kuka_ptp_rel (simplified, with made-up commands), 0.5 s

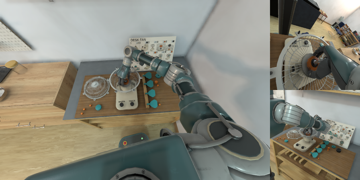R joints 61 23 -68 64 98 -90 -96, 535 -40 144, 1 -1 -100, -66 75 -1, 61, tips 15 9 124, 24 85 125, 6 85 125, -10 40 66, -21 39 60. Torso joints 842. Base. Head -14 60. Camera 120 -19 726, 48 -11 -87, -23 -97 0

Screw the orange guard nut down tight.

PTP_REL {A1 5.02, A2 -8.33, A3 -6.85, A4 -10.63, A5 -2.56, A6 -13.21, A7 -26.82}
GRIP(61.4)
